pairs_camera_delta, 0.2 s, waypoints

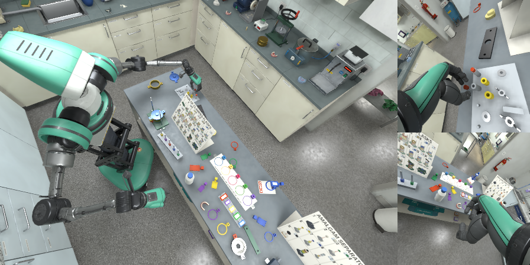R -187 295 836, -10 45 89, 95 -22 22, 15, tips 17 26 106, 17 68 108, 6 44 74, -10 40 66, -22 39 60. L -30 -353 1478, -10 46 88, -88 -46 14, 23, tips 15 -28 124, 24 -66 126, 6 -66 125, -10 -40 66, -21 -40 59. Base. Camera 1214, 10 -45 -88

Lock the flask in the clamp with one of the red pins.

R: position x=+0 y=+0 z=+0 grip=+1 thumb thumb_x=+0 thumb_y=+0 thumb_z=+0 index index_x=+0 index_y=+0 index_z=+0 middle middle_x=+0 middle_y=+0 middle_z=+0 ring ring_x=+0 ring_y=+0 ring_z=-1 little little_x=+0 little_y=+0 little_z=+0 | L: position x=+0 y=+0 z=+0 rotation rx=+0.1 ry=+0.1 rz=-0.1 grip=-1 thumb thumb_x=+0 thumb_y=-1 thumb_z=+0 index index_x=+0 index_y=+2 index_z=+0 middle middle_x=+0 middle_y=+1 middle_z=+0 ring ring_x=+0 ring_y=+0 ring_z=+1 little little_x=+0 little_y=+0 little_z=+0 | base forward=+0 left=+0 turn_left=+0.0
